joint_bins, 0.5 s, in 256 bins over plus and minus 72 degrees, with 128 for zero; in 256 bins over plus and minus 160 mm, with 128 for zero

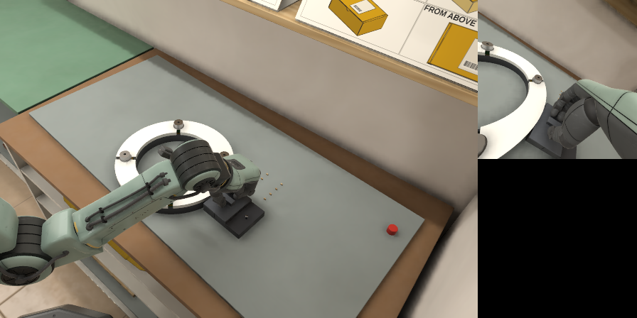R joints 31 11 110 21 -88 -23, 577 -183 818, 2 7 -100, 100 0 2, 20, tips 19 34 148, 30 73 150, 9 73 149, -14 51 69. Torso joints 578. Base. Camera 168 -549 1510, 53 45 -72, 68 -73 5

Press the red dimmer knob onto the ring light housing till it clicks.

128 129 130 128 124 129 46 129 135 127 128 125 128 128 126 127 128 128 132 128 128 128 128
